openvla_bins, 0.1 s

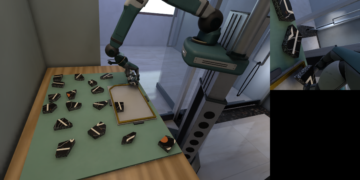R -3 -52 891, 19 96 21, 82 -27 50, 20, tips 15 23 124, 15 70 125, 6 45 63. Base. Camera 515, 11 -82 -56

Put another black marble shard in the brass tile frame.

128 129 129 129 130 125 14 128 128 128 128 128 128 128 128 128 128 128 128
